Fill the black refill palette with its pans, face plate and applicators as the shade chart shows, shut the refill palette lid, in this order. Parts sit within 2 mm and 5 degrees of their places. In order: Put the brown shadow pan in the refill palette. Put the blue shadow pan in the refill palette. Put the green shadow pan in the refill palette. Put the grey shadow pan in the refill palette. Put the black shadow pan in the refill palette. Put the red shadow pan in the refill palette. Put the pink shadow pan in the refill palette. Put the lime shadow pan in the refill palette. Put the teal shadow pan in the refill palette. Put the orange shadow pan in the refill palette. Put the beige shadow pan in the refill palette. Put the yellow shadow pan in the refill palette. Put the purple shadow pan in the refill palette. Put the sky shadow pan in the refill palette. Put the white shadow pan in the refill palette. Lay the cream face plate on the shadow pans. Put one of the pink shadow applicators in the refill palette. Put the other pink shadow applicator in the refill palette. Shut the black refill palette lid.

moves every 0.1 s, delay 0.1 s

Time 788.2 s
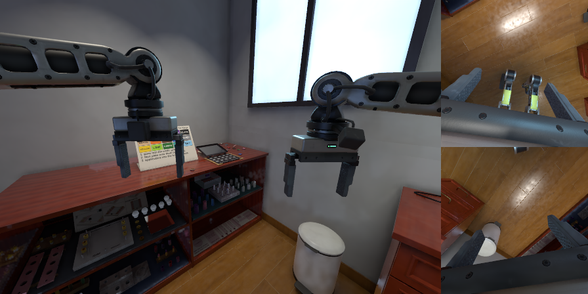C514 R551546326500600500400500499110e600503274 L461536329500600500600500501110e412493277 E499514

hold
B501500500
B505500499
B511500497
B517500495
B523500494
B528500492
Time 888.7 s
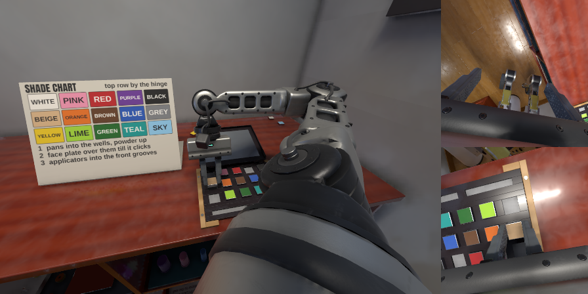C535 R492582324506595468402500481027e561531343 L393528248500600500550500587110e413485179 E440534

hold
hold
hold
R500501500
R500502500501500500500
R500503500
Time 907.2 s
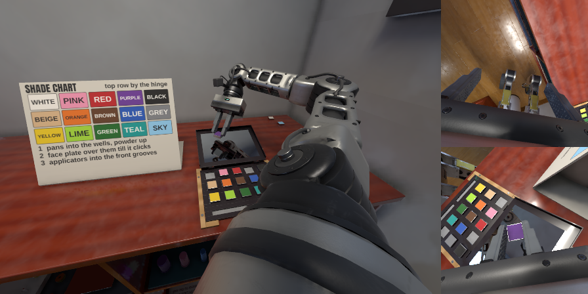C535 R499564361469576443412499547027e565526340 L393528248500600500550500587110e413485179 E440534

R544505463499472499500
R538512468500474499500
R531521475500476499500
R520529484500479499500
R511534492500482499500
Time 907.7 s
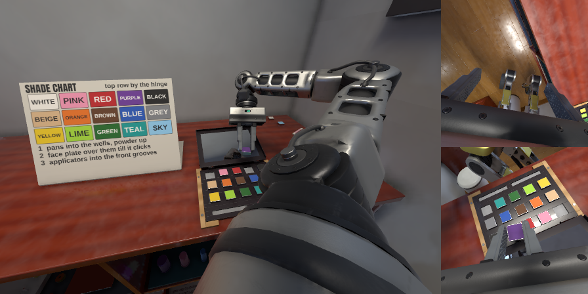C535 R520569343501576435400500499027e574519332 L393528248500600500550500587110e413485179 E440534

R504528497500488500500
R501519499
R500511500
R500507500
R500503500
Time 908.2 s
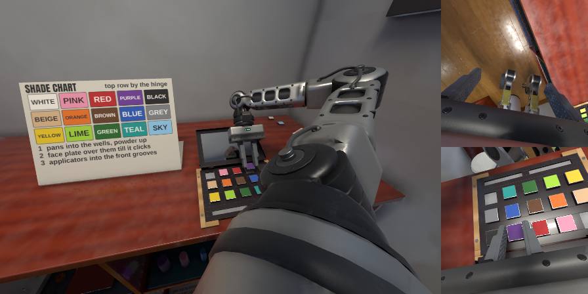C535 R523582341513576436402500481027e572521334 L393528248500600500550500587110e413485179 E440534

hold
hold
R500501500
R500503500
R500504500
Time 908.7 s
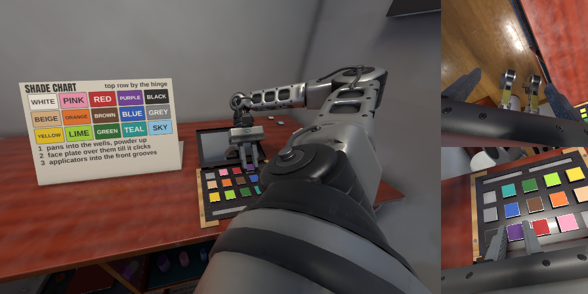C535 R523583341513576436402500481027e571521334 L393528248500600500550500587110e413485179 E440534

R500504500
R500503500
R500502500
hold
R500501500
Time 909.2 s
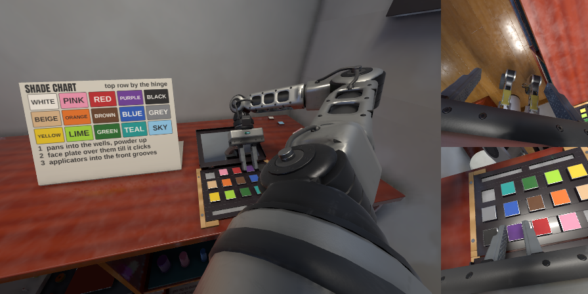C535 R523584341513576436402500481027e571521335 L393528248500600500550500587110e413485179 E440534

hold
hold
R500501500500500499510
R500501500500500499506
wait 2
R500497500
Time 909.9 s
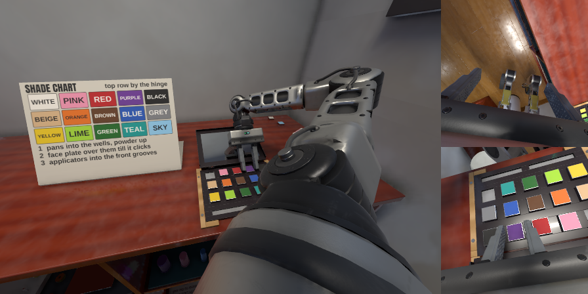C535 R523584341513575436402501481033e571522335 L393528248500600500550500587110e413485179 E440534

R500491500
R502483501500503501500
R505478505500510501500
R509478510500518500527
R515482516501523500500
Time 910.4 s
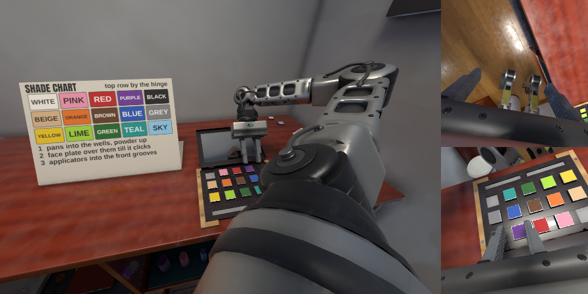C535 R524577342506576435400500491033e573519332 L393528248500600500550500587110e413485179 E440534

R521487521501526500500
R524492525501528500500
R525497527501529500500
R526499527500529499500
R526500527500529499500
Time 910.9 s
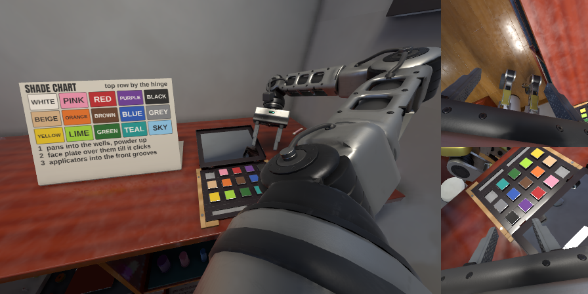C535 R536572355473577442409500542060e579513323 L393528248500600500550500587110e413485179 E440534

R526501527501530499500
R525501528502530499500
R524500528501529499500
R523500529501529499500
R522500530501529499500
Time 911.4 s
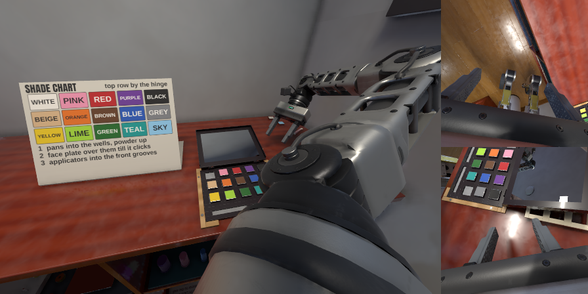C535 R550572370447578466446501584060e582512319 L393528248500600500550500587110e413485179 E440534

R521500530501529499500
R521501531500530499500
R520501532500530499500
R518500533501529499500
R517500533501529499500
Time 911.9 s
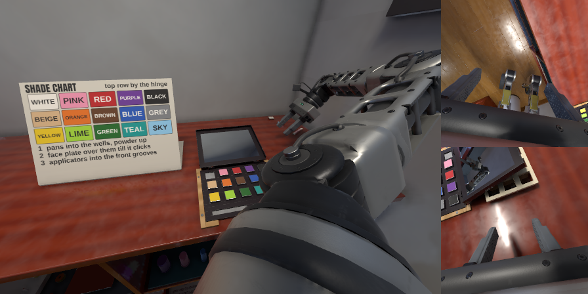C535 R562572388438579499500501600060e583514318 L393528248500600500550500587110e413485179 E440534

R515500533500530499500
R515500534500530499500
R514500535500529499500
R513500536500529499500
R511501536500530499500
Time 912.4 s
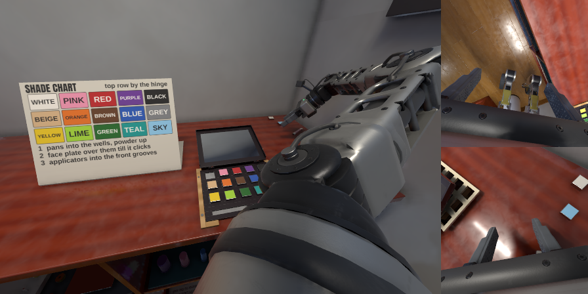C535 R570572407449580532553501585060e582513320 L393528248500600500550500587110e413485179 E440534

R511501535500530499500
R511500535499529499500
R511501536499529499500
R511504535500529499500
R509508531500527499500
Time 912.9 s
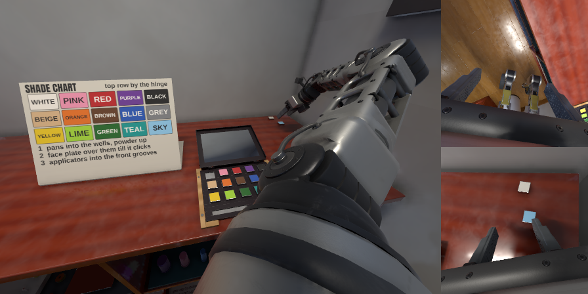C535 R577572426475581553590500543060e575511328 L393528248500600500550500587110e413485179 E440534

R507512524500523500500
R505514515500517500500
R502513507500510499500
R500510502500505499500
hold
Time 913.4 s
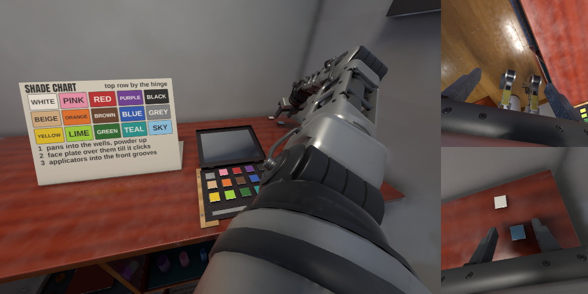C535 R580578435493581558599500512060e566513336 L393528248500600500550500587110e413485179 E440534

hold
hold
hold
Re504503498
Re508507497
Re510509495
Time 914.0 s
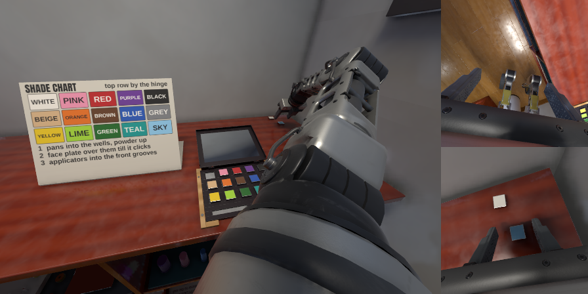C535 R580579435494581558599500511060e567514336 L393528248500600500550500587110e413485179 E440534

hold
Re508509497
Re509511496
Re508511497
Re507511497
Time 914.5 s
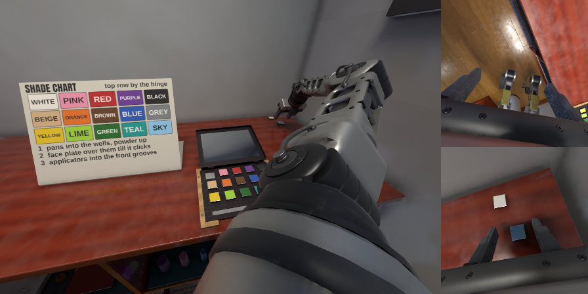C535 R580579435494581558599500511060e571519334 L393528248500600500550500587110e413485179 E440534

Re506511498
Re505510498
Re505511498
Re505513498
Re504513499
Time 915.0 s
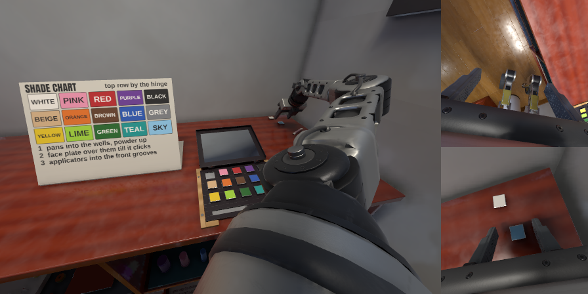C535 R580579435494581558599500511060e575525332 L393528248500600500550500587110e413485179 E440534

hold
Re501505501
hold
hold
R500501500500500500482
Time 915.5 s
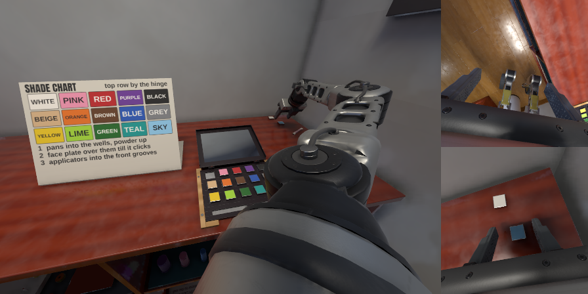C535 R580579435494581558599500511060e576529332 L393528248500600500550500587110e413485179 E440534

R500504500
R501508500
R501511500
R501512500
R500510500
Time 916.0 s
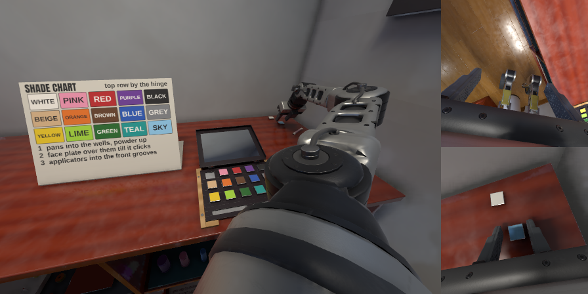C535 R580583435494581558599500511042e576529332 L393528248500600500550500587110e413485179 E440534

R500507500
hold
hold
R500500500
R500500500500500500460
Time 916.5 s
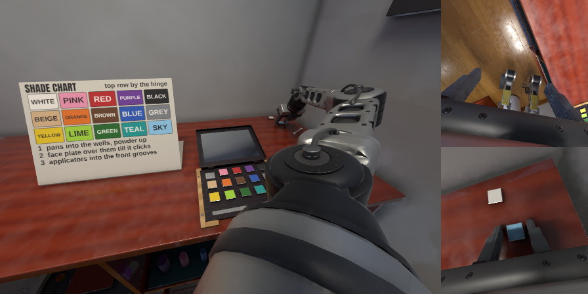C535 R580585435494581558599500511042e575530332 L393528248500600500550500587110e413485179 E440534

R500500500500500500460
R500500500500500500472
hold
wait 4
R500494500
R499487498500499500500
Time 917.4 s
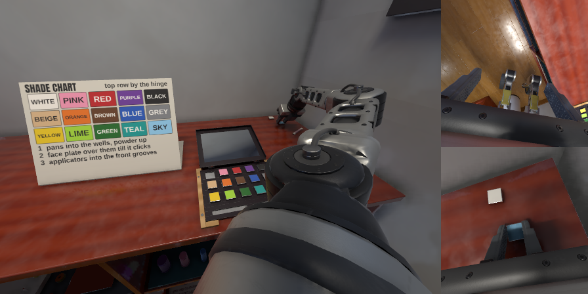C535 R580585435494581558599500511027e575530332 L393528248500600500550500587110e413485179 E440534

R497484489500492500500
R494484481500485500500
R490488473500478501500
R487493468499473501500
R487497465499471500500e516511480
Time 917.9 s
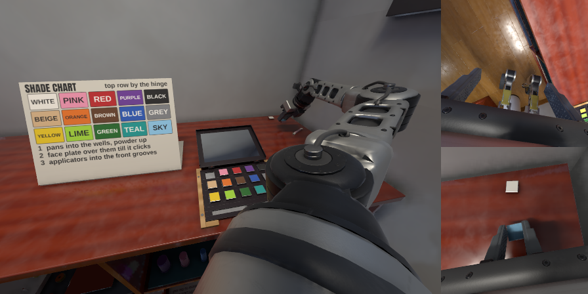C535 R577578426479581554593500536027e582528325 L393528248500600500550500587110e413485179 E440534

R486499464500470500500e514512481
R487501464500470501500
R487501464499470500500
R486501464499470500500
R486500464499470500500
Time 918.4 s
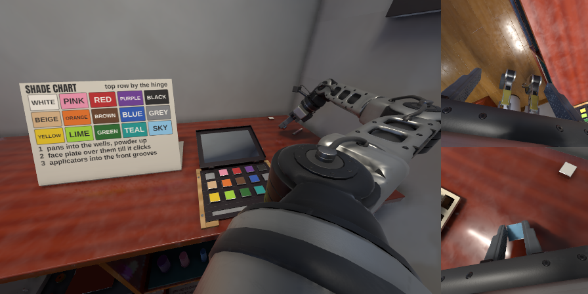C535 R569578406454582535560499580027e589533316 L393528248500600500550500587110e413486179 E440534

R487500464499470500500
R486500464499470500500
R487501464499470500500
R487501464499470501500e501504499
R486500464499470501500e501505498
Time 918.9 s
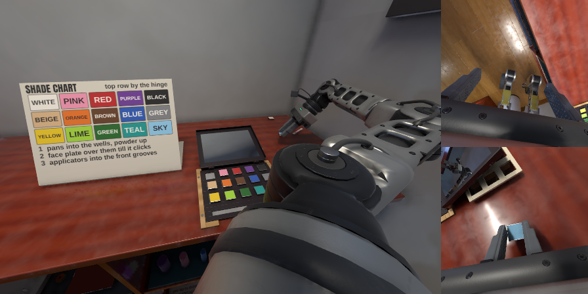C535 R562578387443582505508500600027e590534312 L393528248500600500550500587110e413485179 E440534

R486500465500470500500
R487500465500471500500
R487500464499471500500
R487500464499470500500e501491497
R487500465500470500500e500482499
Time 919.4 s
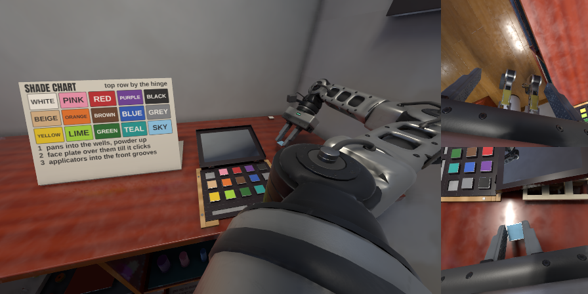C535 R555577367449582474454500589027e591535310 L393528248500600500550500587110e413485179 E440534

R487500465499471500500e499478499
R487500464499471500500e498478499
R487500464500471500500e497478500
R487500465500471500500e497482500
R487500465500471500500e497487501
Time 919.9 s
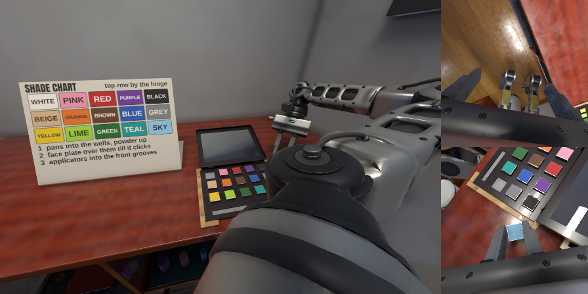C535 R548577347471582450414500550027e591524309 L393528248500600500550500587110e413485179 E440534

R487500465499471500500e496484501
R487500465499471501500e496487502
R487501465499472501500
R489503468500474500500
R490505473500478500500
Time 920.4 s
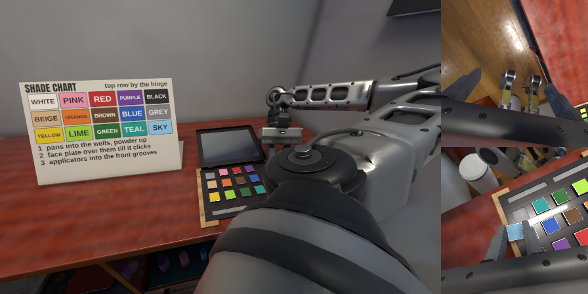C535 R540578328502581442400500497027e589517310 L393528248500600500550500587110e413485179 E440534

R493507482500487500500
R496509491
R499508496
R500506500500500500500
R500503500
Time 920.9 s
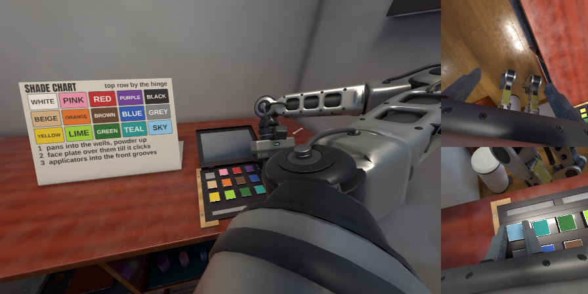C535 R538582321511582443402500481027e588517312 L393528248500600500550500587110e413485179 E440534

hold
R500500500
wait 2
R500501501
R499503501
R499504501
R500504500
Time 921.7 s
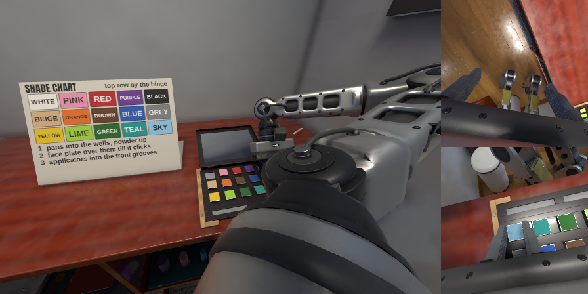C535 R538583321512582443402500481027e588518312 L393528248500600500550500587110e413485179 E440534

R500503500
R500502500
hold
R500501500
hold
hold
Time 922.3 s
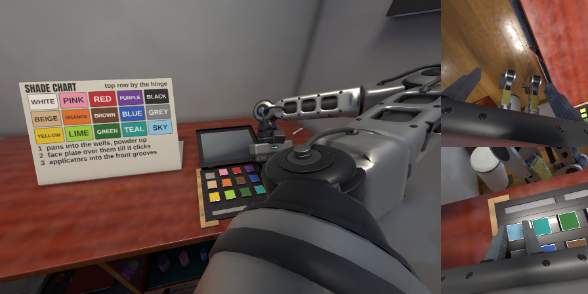C535 R538584321511582443402500481027e588518313 L393528248500600500550500587110e413485179 E440534

R500501500500500500510
R500501500500500500506
hold
hold
R500497500
R500490501
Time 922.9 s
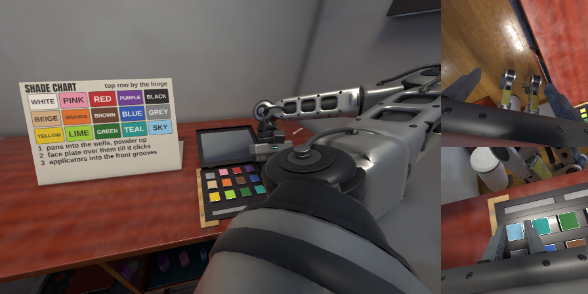C535 R538584321511581443402500481033e588518313 L393528248500600500550500587110e413485179 E440534

R498484506503505499500
R494482516507512498500
R491484527510518497513
R489488537514522496500
R490491543517523495500
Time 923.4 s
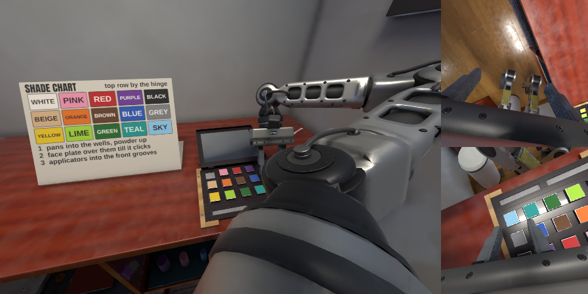C535 R535576330504588452400505502046e588517312 L393528248500600500550500587110e413485179 E440534

R491493546518523495500
R496493548517523496500e497500506
R502491549515525499500e499501503
R507489549514526501500e501500499
R511488548513527503500
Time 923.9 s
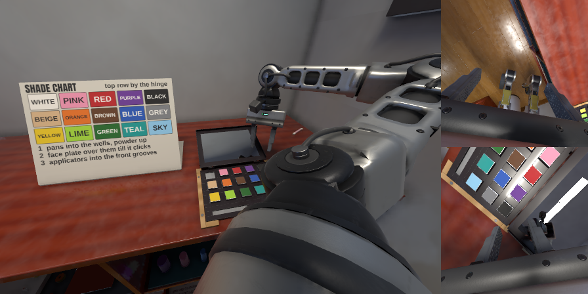C535 R533572356494598481412504548046e586516315 L393528248500600500550500587110e413485179 E440534

R512489547513527504500
R512491546514526505500
R512495545514526506500
R511498543513526507500
R510501542513526508500
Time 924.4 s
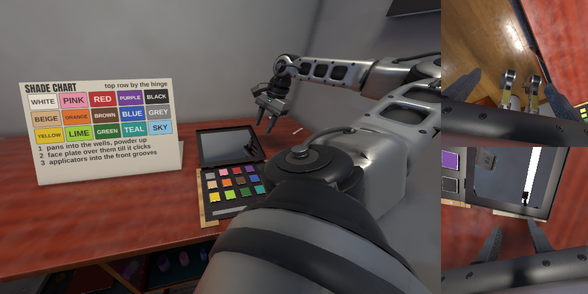C535 R539567382483598512447481583046e586515314 L393528248500600500550500587110e413485179 E440534

R510503540513525509500
R511503538513525510500e503508499
R511503537513525511500
R512504535513525511500
R513504533512524512500
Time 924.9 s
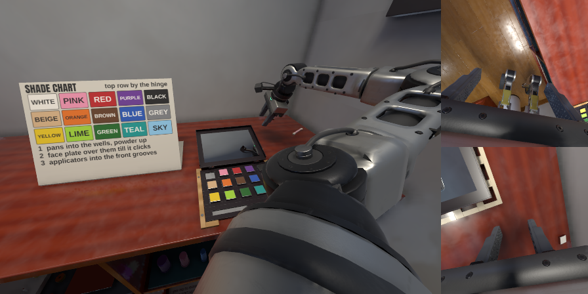C535 R545568403479587544497455589046e587518314 L393528248500600500550500587110e413485179 E440534

R514503533512524514500
R515503533511524515500
R517504532510524515500
R518504531509523516500e497508508
R518504531507523517500e495510512
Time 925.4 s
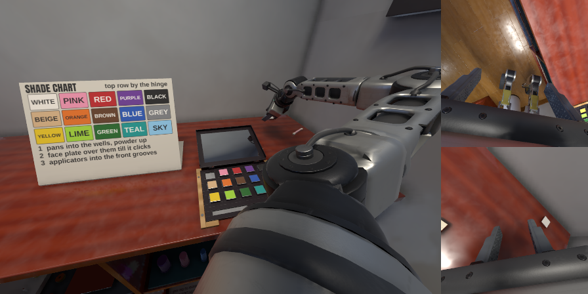C535 R554569421484571569548445568046e587520316 L393528248500600500550500587110e413485179 E440534

R518504532506524517500e492509515
R517504530505524517500
R517504526502523519500
R516503523500522520500
R515504522499522520500
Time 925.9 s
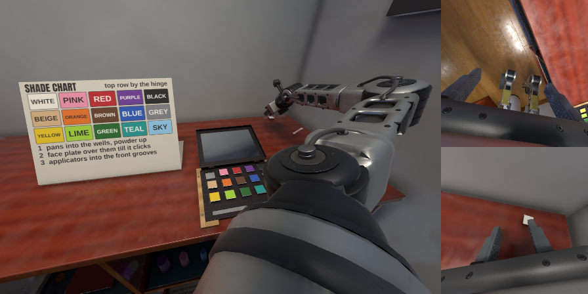C535 R564571437494561579587465534046e582525324 L393528248500600500550500587110e413485179 E440534

R514505522499523519500
R514505522498524517500
R512507521498523514500
R509510519499521511500
R506512514500517506500
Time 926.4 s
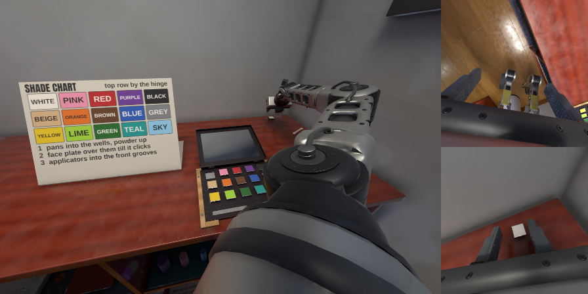C535 R571574449508564577600496493046e573529335 L393528248500600500550500587110e413485179 E440534

R503512507500510502500
R501509503501505500500
hold
R500501500500500500500
hold
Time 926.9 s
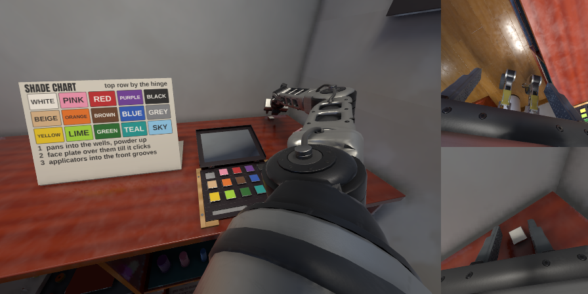C535 R572579452516564575598500479046e567532340 L393528248500600500550500587110e413485179 E440534

hold
R500504500
R500508499
R500512499
R500513499
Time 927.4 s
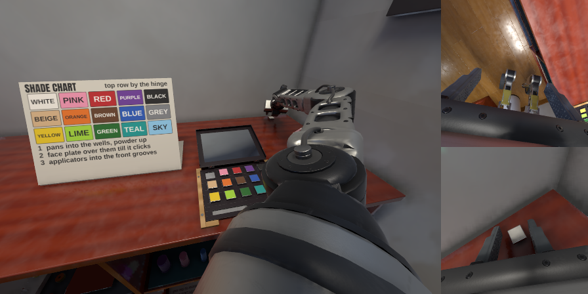C535 R572581452516564575598500479046e567532340 L393528248500600500550500587110e413485179 E440534

R500510500
R500506500
R499503500
hold
hold
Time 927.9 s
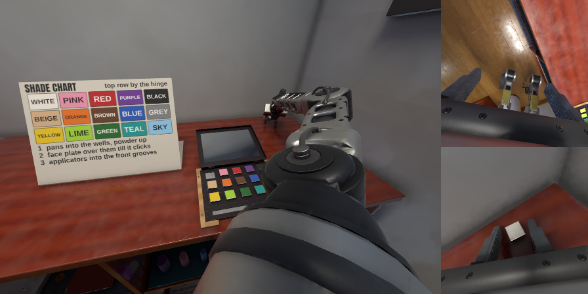C535 R572585452516564575598500479046e566532340 L393528248500600500550500587110e413485179 E440534

R500500500500500500460
R500500500500500500460
R500500500500500500468
hold
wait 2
R500494500
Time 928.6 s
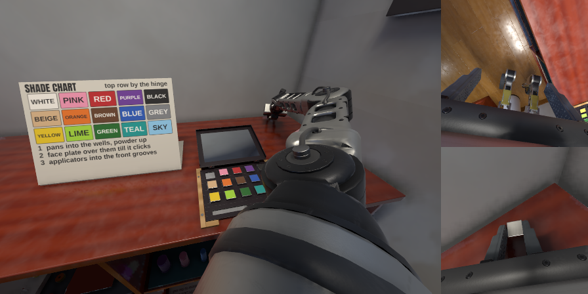C535 R572585452516564575598500479027e566532340 L393528248500600500550500587110e413485179 E440534

R499487500
R497477496500499500500
R492471490500498500500e516492488
R484472479500496500500e524490479
R475478470500495500500e526488475
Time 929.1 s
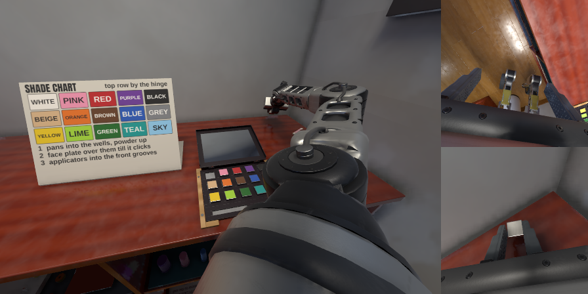C535 R569574449514564576598500481027e570530337 L393528248500600500550500587110e413486179 E440534

R469485464500495500500e524488474
R465491460500495500500
R464495459499494500500
R465496458499494500500
R464496458499494500500
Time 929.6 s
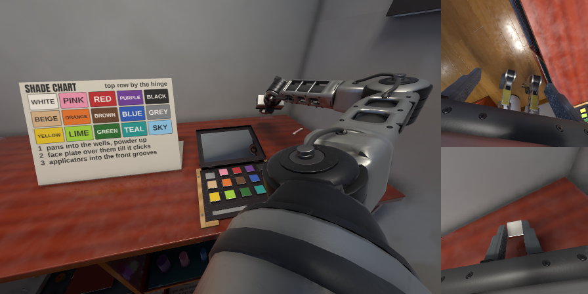C535 R552567428507563577600500491027e582524324 L393528248500600500550500587110e413485179 E440534

R464496458499494500500
R464496458499495500500e508500488
R464496459500495501500e506500490
R464497459500494501500e503498493
R465497459499494500500e502499496
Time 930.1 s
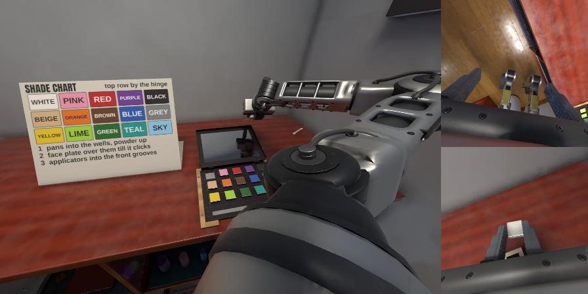C535 R532564405499563578600500501027e587521316 L393528248500600500549500587110e413485179 E440534

R467498462499495500500
R471501466499496500500
R480505477499497500500
R490507488
R496506496
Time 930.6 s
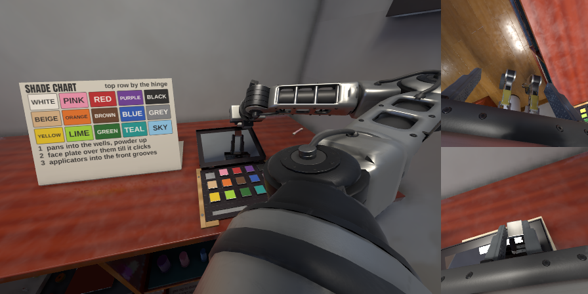C535 R518564388493564577600500509027e587521316 L393528248500600500550500587110e413485179 E440534

hold
hold
hold
R499500500
B500500499
R498500500 L500500501 B500500497
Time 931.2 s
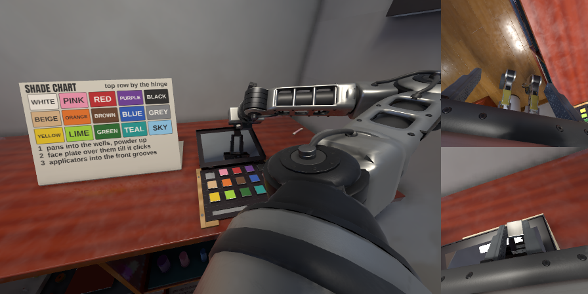C535 R517566388493564577600500509027e587521317 L393528248500600500550500587110e413485179 E440534

R498500500 L501500503 B500500495
R497500500500499500500 L501500503500501500500 B500500494
R495500501 L501500503 B500500493
R493500501500499500500 L500500502 B500500491
R492500500500498500500 L500500503500501500500 B500500490
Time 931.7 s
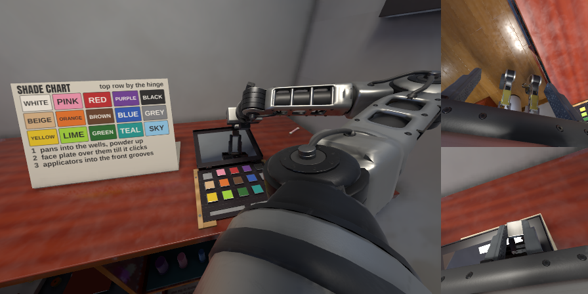C535 R515565388492564577599500510027e586522318 L393528249500600500550500586110e413485180 E440534

R490500500 L501500503 B500500489
R488500500500498500500 L501500502 B500500487
R487500501500498500500 L500500502 B500500485
R486500500500497500500 L500500503500501500500 B500500485
R485500500500497500500 B500500484
